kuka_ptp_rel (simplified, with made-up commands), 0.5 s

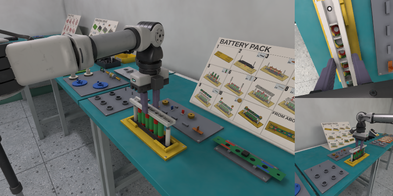R joints 74 98 -87 105 -82 90 -75, 699 -174 99, 1 0 -100, 96 28 1, 32. Torso joints 586. Base. Camera 506 -689 409, 30 84 -45, 94 -34 -1

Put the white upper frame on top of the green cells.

PTP_REL {A1 0.01, A2 -0.74, A3 -0.99, A4 0.33, A5 -0.97, A6 -0.79, A7 0.19}
GRIP(23.6)
